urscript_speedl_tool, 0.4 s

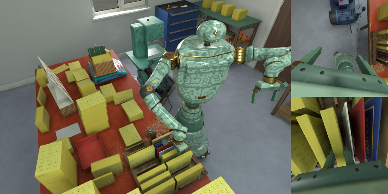R 156 1028 592, 0 100 0, -44 0 90, 27. L 654 743 741, 2 97 -24, -99 0 -10, 110. Base. Camera 1156, -3 68 73, 100 4 0

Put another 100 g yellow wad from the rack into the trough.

speedl(in_tool([0.000, 0.001, -0.006, 0.00, 0.00, 0.00]), a=5) # right
rq_move(205) # right
speedl(in_tool([0.000, 0.000, 0.000, 0.00, 0.00, 0.00]), a=5) # left
rq_move(0) # left
set_base([0.000, 0.000, 0.000])
